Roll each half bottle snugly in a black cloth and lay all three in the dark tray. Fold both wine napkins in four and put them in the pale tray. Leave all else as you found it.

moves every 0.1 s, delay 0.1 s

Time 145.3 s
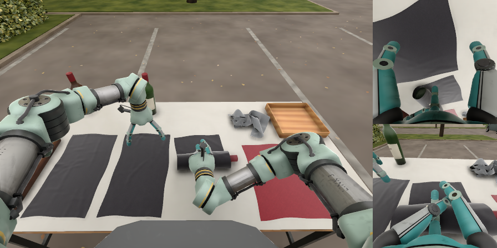C545 R514638361495523597587548493030t500534630i513513655m485509654e577590316 L457642381500600500480500598142t500582647i571459646m429459646e421566323 E500545

R500502510m490504503
R500502513
R500502514
R500502514
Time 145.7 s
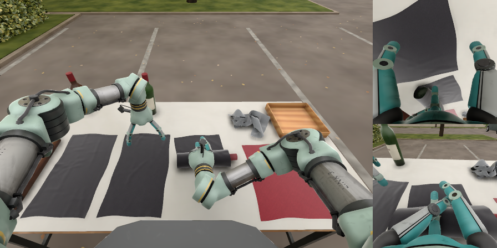C545 R513638366495523597587548493033t500534630i513513655m480510656e576588317 L457642380500600500480500598142t500582647i571459646m429459646e421566322 E500545

R500501514m495503501
R499501514m496503501
R499501514m498502501
R499501514
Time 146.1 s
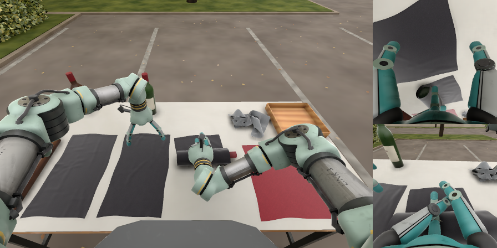C545 R513638371495523597587548493034t500534630i513513655m479511656e574585318 L457642380500600500480500598142t500582647i571459646m429459646e420566322 E500545

R500501515m499500500
R500500515m501500500
R499500514m502499500
R499500514m502499500
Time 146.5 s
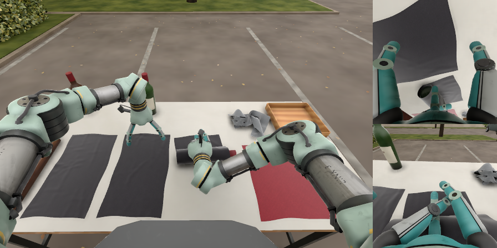C545 R513639377495523597587548493034t500534630i513513655m479511657e572583319 L457642380500600500480500598142t500582647i571459646m429459646e420566322 E500545

R499500514m504498499
R499501514m504498499
R499502514m503498499
R499503514
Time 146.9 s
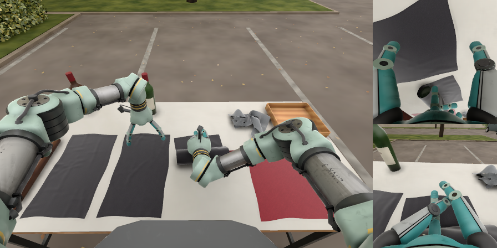C545 R512640382495522597587548493031t500534630i513513655m484509656e570582320 L457642380500600500480500598142t500582647i571459646m429459646e420566322 E500545

R499503514
R500503514
R500504514
R500503513
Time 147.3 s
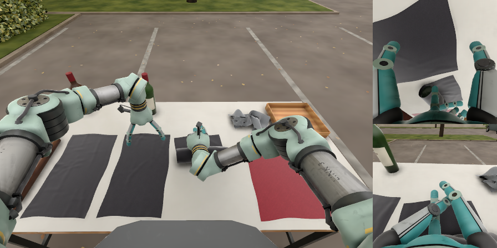C545 R512641388495523597587548493030t500534630i513513655m484508655e567581321 L457642380500600500480500598142t500582647i571459646m429459646e420566322 E500545

R500501510m501500500
R500501507
hold
hold
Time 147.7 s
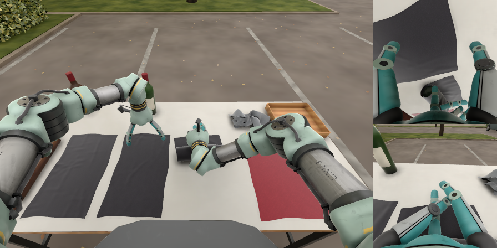C545 R512641392495524597587548493030t500534630i513513655m485508656e566580321 L457642380500600500480500598142t500582647i571459646m429459646e420566322 E500545

hold
hold
hold
hold
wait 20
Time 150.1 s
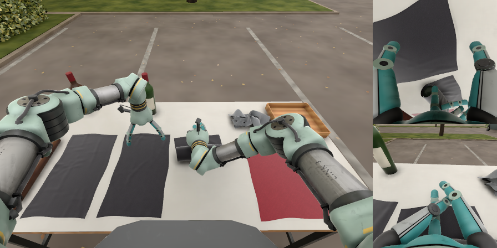C545 R512641392495524597587548493030t500534630i513513655m485508656e566580321 L457642380500600500480500598142t500582647i571459646m429459646e420566322 E500545

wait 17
R501493498e505503498
R501487496e510504497
R502482494502500501500
R502482489502499501500
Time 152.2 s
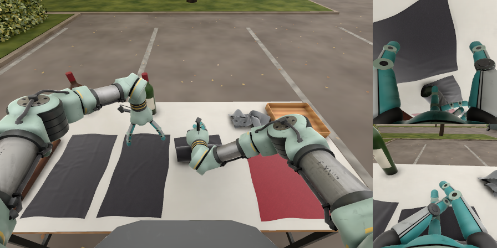C545 R512639391495523597587548493030t500534630i513513655m485508656e569581320 L457642380500600500480500598142t500582647i571459646m429459646e420566322 E500545

R502485482
R502489474
R503493468
R503495465m499500500
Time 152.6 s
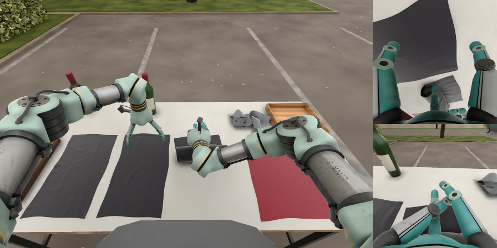C545 R512635384494522597587549494030t500534630i513513655m485508655e574581319 L457642380500600500480500598142t500582647i571459646m429459646e420566322 E500545

R503497466
R502500468
R502503470
R502504471
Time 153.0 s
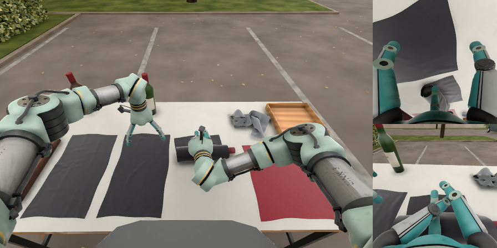C545 R513634373494522597587549494030t500534630i513513655m485508655e578587316 L457642380500600500480500598142t500582647i571459646m429459646e420566322 E500545

R501504475
R501504480e500510496
hold
R500501494
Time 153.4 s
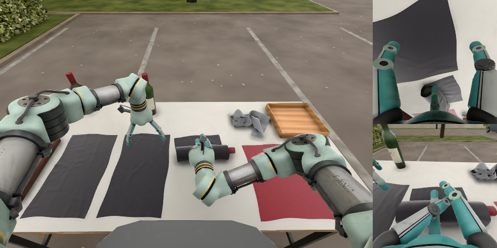C545 R513636364494522597587549494030t500534630i513513655m484508655e579591314 L457642380500600500480500598142t500582647i571459646m429459646e420566322 E500545

hold
hold
hold
R500500500
R500503500
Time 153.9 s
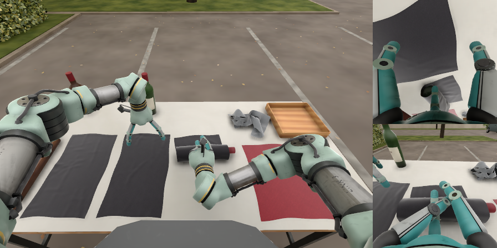C545 R513636364494522597587549494030t500534630i513513655m484508655e579591314 L457642380500600500480500598142t500582647i571459646m429459646e420565322 E500545

R500506499
R500507499
R500506499
R500505499
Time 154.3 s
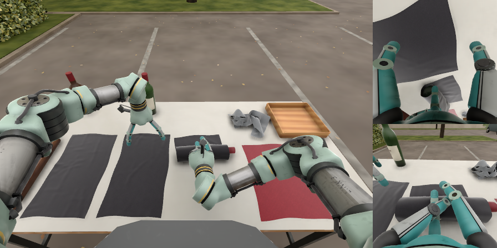C545 R513639364494522597587549494030t500534630i513513655m484508655e578592314 L457642380500600500480500598142t500582647i571459646m429459646e420565322 E500545

hold
hold
hold
Rm497502501
R501500500
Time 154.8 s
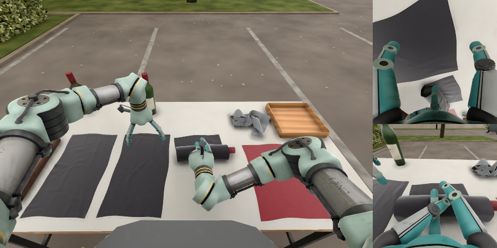C545 R513640364494522597587549494028t500534630i513513655m487506655e578593314 L457642380500600500480500598142t500582647i571459646m429459646e420566322 E500545

R501500502m496503501
R500500505
R499500509m495504501
R499500512m493505502
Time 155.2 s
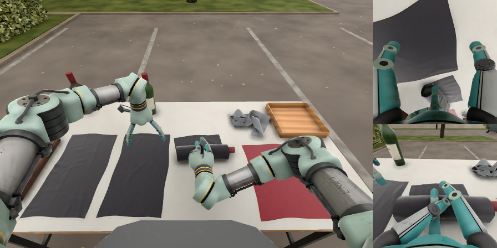C545 R513640366494522597587549495027t500534630i513513655m489506654e577592314 L457642380500600500480500598142t500582647i571459646m429459646e420566322 E500545

R500500514
R500500515m491505502
R500500514m491505502
R500501514m490506502
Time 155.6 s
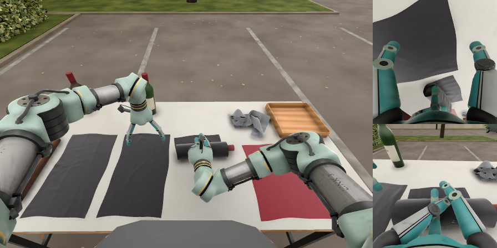C545 R513640372494522597587549495027t500534630i513513655m489506654e576589316 L457642380500600500480500598142t500582647i571459646m429459646e420566322 E500545

R500501514
R500501514m489506503
R500502514m489506503
R500502514m489506502
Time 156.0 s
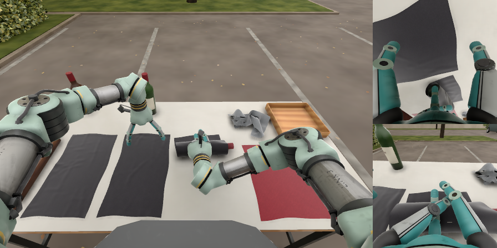C545 R512640377494522597587549494030t500534630i513513655m485508656e574587318 L457642380500600500480500598142t500582647i571459646m429459646e420566322 E500545

R500501514m492505501
R500501514500500500500m496503500
R500500514m493505501
R500500514m498502500
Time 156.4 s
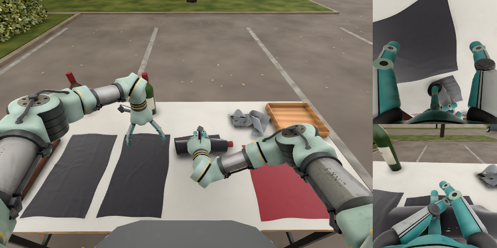C545 R512640382494522597587549494030t500534630i513513655m484508656e572585318 L457642380500600500480500598142t500582647i571459646m429459646e420565322 E500545

R500500513
R500501514m491506501
R500501514m489507501
R500501514m488507501
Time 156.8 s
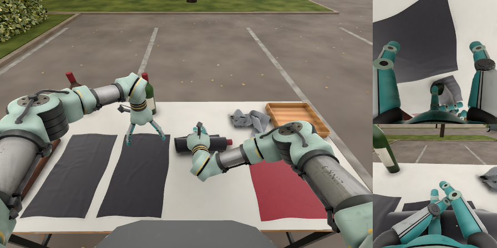C545 R512640388494522597587549494029t500534630i513513655m486507656e570584319 L457642380500600500480500598142t500582647i571459646m429459646e420565322 E500545

R500502513m489507501
R500502513m489507500
R501502510m489507500
R501504507m490506499
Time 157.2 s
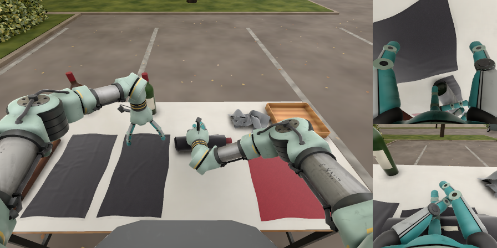C545 R511639394494523597587549494030t500534630i513513655m485508655e568582321 L457642380500600500480500598142t500582647i571459646m429459646e420566322 E500545

Rm490506500
Rm485509501
Rm489507502
R502509496m484510503
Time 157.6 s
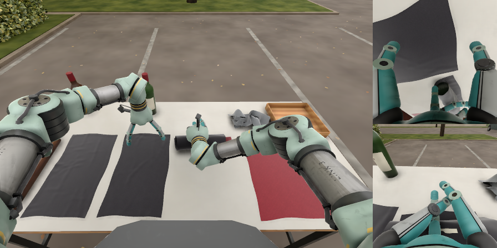C545 R511639395494523597587549493031t500534630i513513655m484508653e567581321 L457642381500600500480500598142t500582647i571459646m429459646e421566322 E500545

Rm491506502
Rm492505502
Rm494504502
Rm494504502
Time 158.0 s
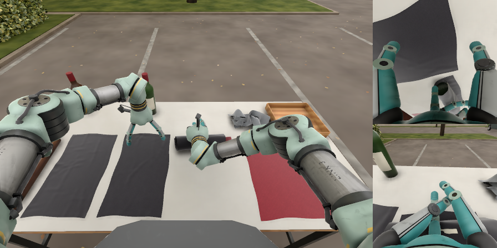C545 R511639395494524597587549493033t500534630i513513655m481510655e567581321 L457642380500600500480500598142t500582647i571459646m429459646e421566322 E500545

hold
Rm496504501
Rm496503501
R501498498501500500500m497503501
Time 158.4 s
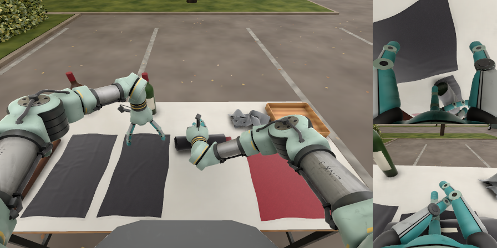C545 R511639395494524597587549493032t500534630i513513655m482510656e567581321 L457642380500600500480500598142t500582647i571459646m429459646e421566322 E500545

R501496496502500500500m495504501
R502493493504500500500
R502491488m499500500
R502491481m502499500
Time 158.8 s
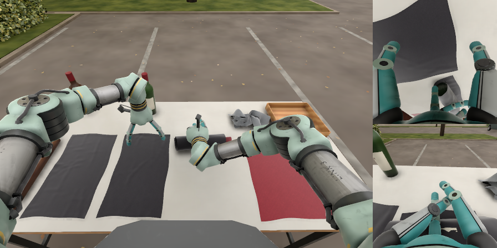C545 R512638392494523597587549494036t500534630i513513655m478513657e569581320 L457642380500600500480500598142t500582647i571459646m429459646e420565321 E500545

R502493475m505497499
R502497471m506496499
R503501470501500500500
R502506473
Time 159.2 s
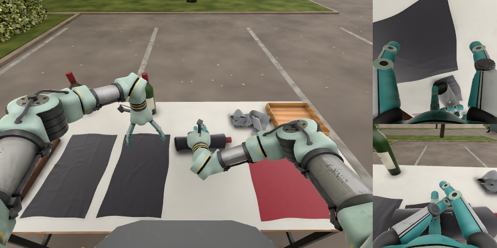C545 R512637383494522597587549494031t500534630i513513655m483509656e573584319 L457642380500600500480500598142t500582647i571459646m429459646e420565322 E500545

R502510478
R501512485
R500513492
R500512496
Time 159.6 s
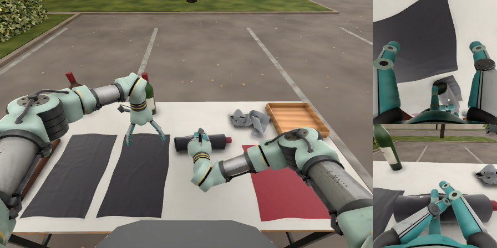C545 R513641378494521598587549495026t500534630i513513655m491505654e574589316 L457642380500600500480500598142t500582647i571459646m429459646e420565322 E500545

Rm494503502
Rm493503502
Rm489504503
Rm487505504
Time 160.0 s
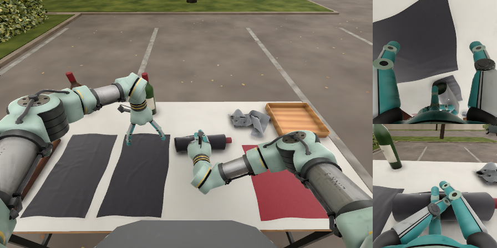C545 R513642378494521598587549495021t500534630i513513655m497502652e574590316 L457642380500600500480500598142t500582647i571459646m429459646e420566322 E500545

hold
Rm485507505
R500503501m483508504
R500502504m482508504
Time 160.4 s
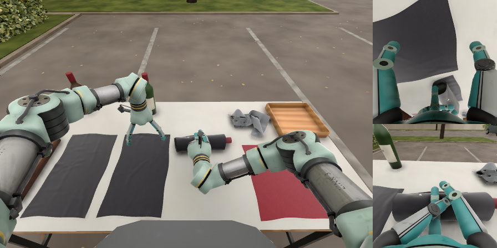C545 R512642378494521598587549495024t500534630i513513655m493504654e574590317 L457642380500600500480500598142t500582647i571459646m429459646e420566322 E500545

R500501508m481508504
R500500511m482508503
R499500513m481509503
R499502514m482509503
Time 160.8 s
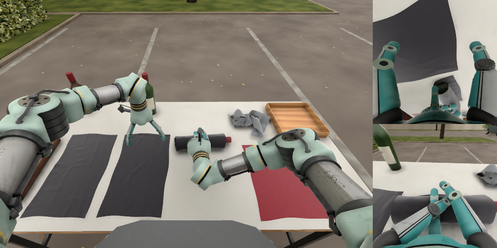C545 R512641382494521598587549495027t500534630i513513655m488506655e573588317 L457642380500600500480500598142t500582647i571459646m429459646e420566322 E500545

R499501515m482509502
R499501515m482509502
R499501514m482510502
R499502515
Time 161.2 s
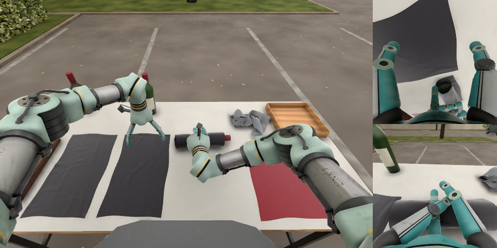C545 R512640387494521598587549495030t500534630i513513655m485507656e571586319 L457642380500600500480500598142t500582647i571459646m429459646e420566322 E500545

R500502514m483510501
R500501514m483510501
R500502514m483510501
R499502515m484510500
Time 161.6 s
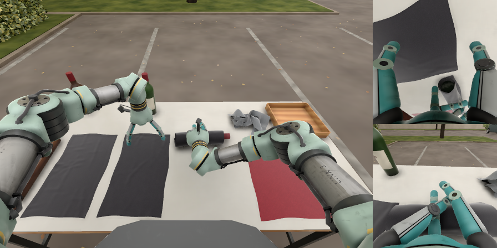C545 R511640393494521598587549495032t500534630i513513655m482509656e568584320 L457642380500600500480500598142t500582647i571459646m429459646e420566322 E500545

R500502515
R500503515m485509500
R500507513m485509500
R500507514m481512501
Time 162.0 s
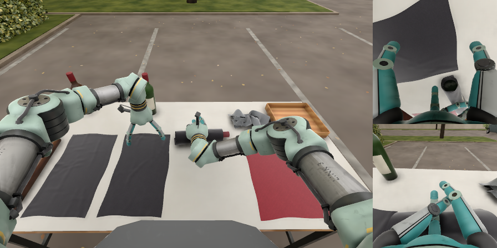C545 R511638400494522597587549494031t500534630i513513655m483508655e566582322 L457642381500600500480500598142t500582647i571459646m429459646e421566323 E500545

R501505513m480513501
R501504513m486509502
R501504512m491507501
R500503513m495505501
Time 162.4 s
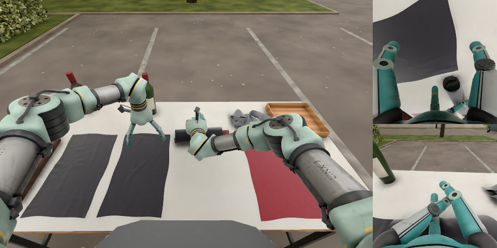C545 R511637405494523597587549494037t500534630i513513655m475513655e563580322 L457642380500600500480500598142t500582647i571459646m429459646e421566322 E500545

R500502512m496504501
R501500509m498503501
R501500505m500501501
Rm502499501
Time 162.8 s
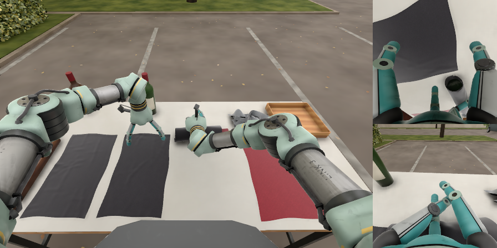C545 R511638409494522597587549494039t500534630i513513655m474515656e561581321 L457642380500600500480500598142t500582647i571459646m429459646e420565322 E500545

Rm505497500
R501498499
Rm505497499
Rm505497499
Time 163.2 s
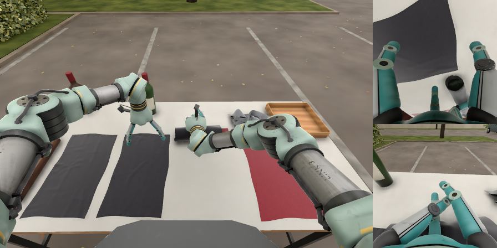C545 R510638409494522597587549495035t500534630i513513655m478512656e560581321 L457642380500600500480500598142t500582647i571459646m429459646e420565322 E500545

Rm506496499
R501494497
R501488495
R502480492
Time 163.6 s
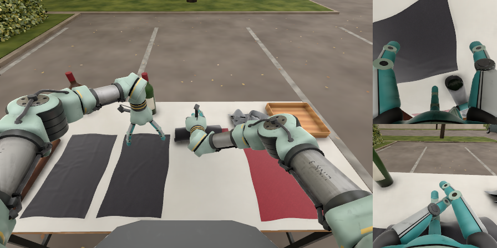C545 R511637408494521598587549495031t500534630i513513655m484509655e561580321 L457642380500600500480500598142t500582647i571459646m429459646e420565322 E500545

R504475489m501499500
R509473485502500497500
R513473481503500493500
R521476478505500490500
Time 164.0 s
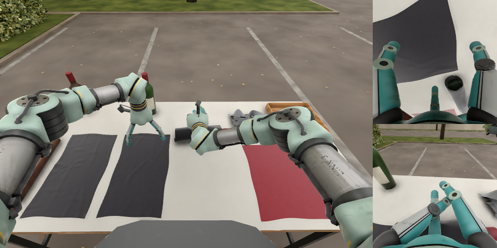C545 R513628404495520598589546496030t500534630i513513655m484508656e568574322 L457642380500600500480500598142t500582647i571459646m429459646e420565322 E500545

R528478476505500489500
R535481476506500488500
R539482476506500488500e533488494
R542484477506500487500e532488493
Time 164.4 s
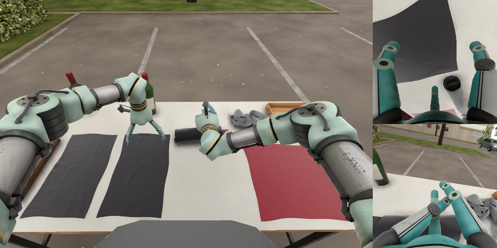C545 R524621395497514599595532498030t500534630i513513655m485508655e581570321 L457642380500600500480500598142t500582647i571459646m429459646e420565322 E500545

R542485478506501487500e536493489
R541486480506501489500e538500485
R539486481505501490500e537499484
R539486483505500491500e534496484
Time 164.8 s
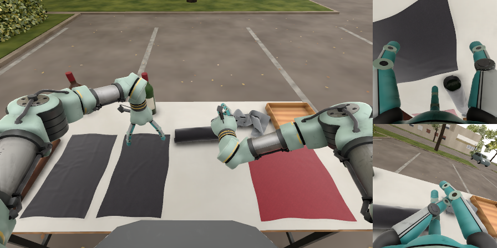C545 R539616388499508600598518499030t500534630i513513655m485508655e594568316 L457642380500600500480500598142t500582647i571459646m429459646e420565322 E500545

R539488483504500492500e536497481 L500499498
R541488485504500492500e537498478
R541489485504500492500e537501475
R538490488504500493500e532498477
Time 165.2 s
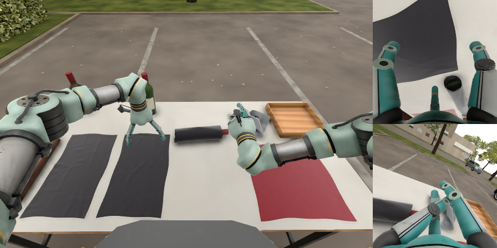C545 R554611383500503600600508500030t500534630i513513655m485508655e608567307 L457642380500600500480500598142t500582647i571459646m429459646e420565322 E500545

R533492490503500494500e526500479
R526494492502500495500e520499483
R519496494502500496500e515502486
R511497496
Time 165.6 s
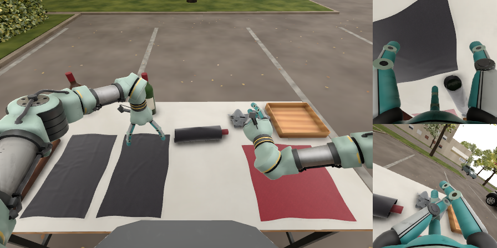C545 R565609380500500600600501500030t500534630i513513655m485508655e617567300 L457642380500600500480500598142t500582647i571459646m429459646e420566322 E500545

R505498498
hold
hold
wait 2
R499498498
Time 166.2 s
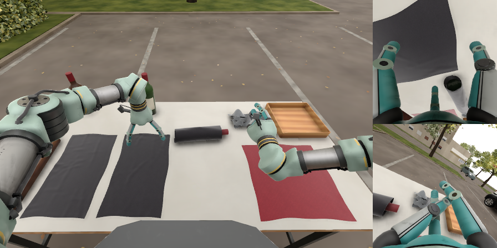C545 R566609380500500600600500500030t500534630i513513655m485508655e618567299 L457642380500600500480500598142t500582647i571459646m429459646e420566322 E500545

R498498498
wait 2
R499498499t500497502i501500500m498501500
Rt500476517i514507502m487508502
Rt500445526i534517500m467520500
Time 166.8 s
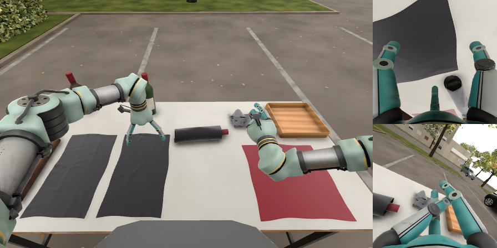C545 R566609380500500600600500500030t500532631i514513655m484508655e618567299 L457642380500600500480500598142t500582647i571459646m429459646e420566322 E500545

Rt500417521i546523495m456526495
Rt500409502i542520492m459524491
Rt500437492i531515490m470517490
hold
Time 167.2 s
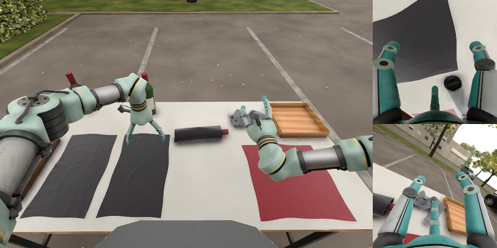C545 R566609380500500600600500500116t500439654i559535652m440534652e618567299 L457642380500600500480500598142t500582647i571459646m429459646e420566322 E500545

Rt500488495
hold
Rt500498499 L501498499t500494499i494504500m507504500
L505496499501500500500t500488499i489506500m511506500
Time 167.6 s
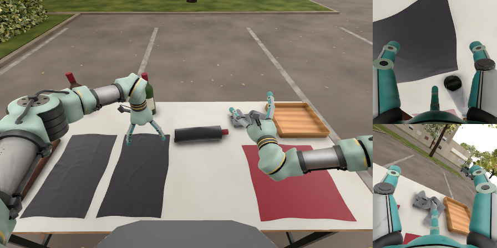C545 R566609380500500600600500500142t500418647i571541647m429541647e618567299 L457642380500600500480500598142t500582647i571459646m429459646e420566322 E500545

L510493499502500501500
L516490500503501501500t500498500i496502500
L522487501503502501500t500501500i498501500m502501500
L528485501504502500500t500500501
